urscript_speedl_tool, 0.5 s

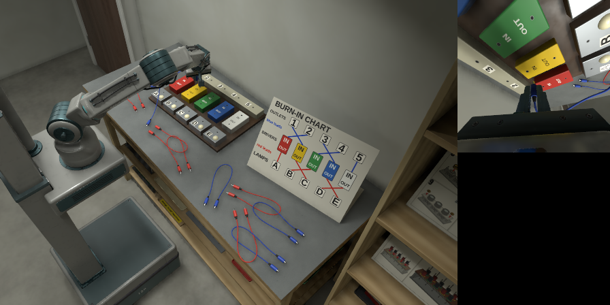R -154 1042 1365, -14 86 50, -96 0 -27, 11. Base. Camera 1164, -1 75 66, 100 1 0

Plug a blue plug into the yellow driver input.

speedl(in_tool([0.014, -0.023, 0.038, 0.02, -0.13, 0.03]), a=5)
rq_move(254)
set_base([0.000, 0.000, 0.000])
